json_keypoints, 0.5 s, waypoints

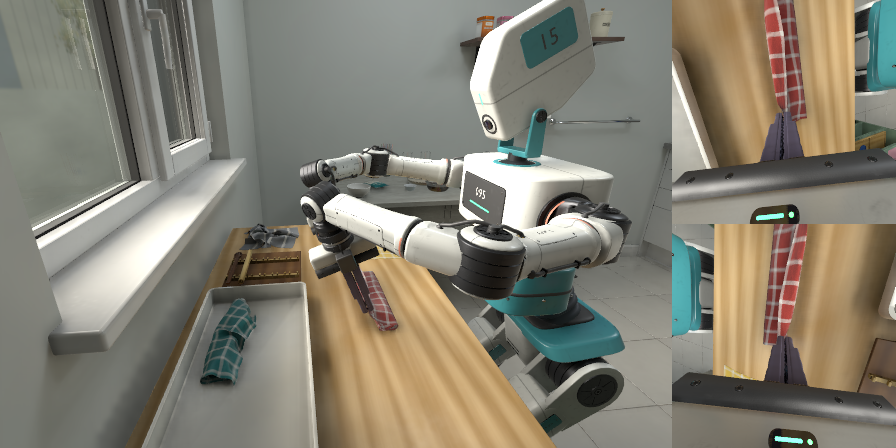R 451 -58 56, -35 8 -93, 94 2 -35, 2. L 448 145 56, -35 -9 -93, -94 -2 35, 2. Base. Camera 561 803 485, -7 -94 -34, -100 8 -1
{"right": {"points": [493.1, -67.2, 168.4, 440.7, -58.2, 60.2, 461.0, -57.8, 52.6]}, "left": {"points": [489.6, 156.5, 167.9, 437.5, 145.3, 59.8, 458.2, 145.7, 52.1]}, "base": [0.0, 0.0, 0.000]}

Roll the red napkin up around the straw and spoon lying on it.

{"right": {"points": [501.2, -66.8, 160.5, 445.7, -57.8, 53.8, 467.7, -57.3, 45.0]}, "left": {"points": [497.1, 156.6, 159.8, 442.5, 145.3, 52.8, 464.2, 145.7, 44.3]}}
